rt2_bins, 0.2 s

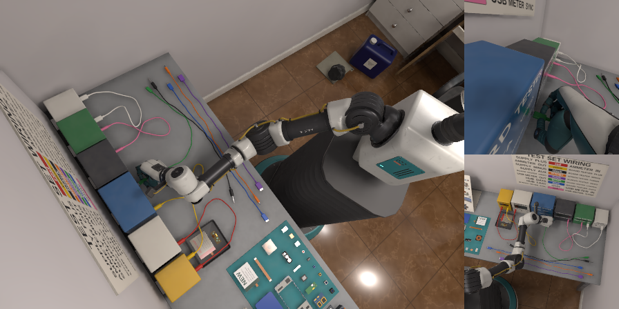R 466 -658 34, 39 -16 -91, -37 -93 0, 2, tips 17 34 106, 18 58 108, 6 45 62, -10 43 56, -22 42 51. Base. Camera 591 -435 1118, -35 0 -94, -51 84 18

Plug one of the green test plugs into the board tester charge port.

0 130 129 129 128 128 127 255 128 128 128 128 128 128 128 128 128 128 128 128 128 128 128 128 128 128
